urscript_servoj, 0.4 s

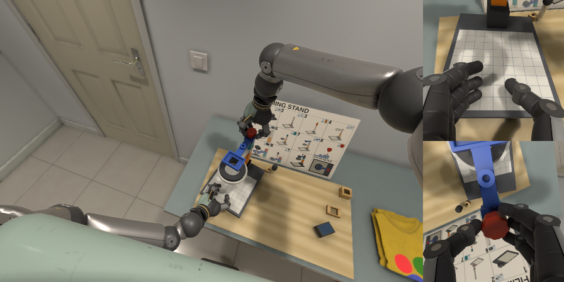R joints 91 4 -108 62 -71 8 86, 620 -12 1050, 5 4 -100, 44 90 6, 33, tips 0 -25 145, 23 16 145, 0 26 147, -23 19 146. L joints 15 33 -88 90 40 -28 130, 450 59 817, 77 -30 -56, -36 -93 -1, 30, tips 0 25 144, 23 -23 147, 0 -23 147, -23 -23 147. Torso joints 915. Base. Camera 123 18 1633, 58 15 -80, 25 -97 0
servoj([1.5922, 0.0688, -1.8820, 1.0823, -1.2418, 0.1411, 1.4969]) # right
rq_move(188) # right
set_thumb([0.000, -0.025, 0.145]) # right
set_index([0.023, 0.016, 0.145]) # right
set_middle([0.000, 0.026, 0.147]) # right
set_ring([-0.023, 0.019, 0.146]) # right
servoj([0.2643, 0.5685, -1.5274, 1.5751, 0.7024, -0.4912, 2.2775]) # left
rq_move(194) # left
set_thumb([0.000, 0.025, 0.144]) # left
set_index([0.023, -0.023, 0.147]) # left
set_middle([0.000, -0.023, 0.147]) # left
set_ring([-0.023, -0.023, 0.147]) # left
set_torso([0.915])
set_base([0.000, 0.000, 0.0000])

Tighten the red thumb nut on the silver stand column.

servoj([1.5950, 0.0501, -1.8836, 1.0868, -1.2587, 0.1014, 2.3550]) # right
rq_move(217) # right
set_thumb([0.000, -0.013, 0.141]) # right
set_middle([0.000, 0.013, 0.144]) # right
set_ring([-0.023, 0.015, 0.145]) # right
servoj([0.2640, 0.5674, -1.5257, 1.5492, 0.6794, -0.4758, 2.3061]) # left
set_thumb([0.000, 0.026, 0.145]) # left
set_ring([-0.023, -0.036, 0.151]) # left
set_torso([0.913])
set_base([0.000, 0.000, 0.0003])
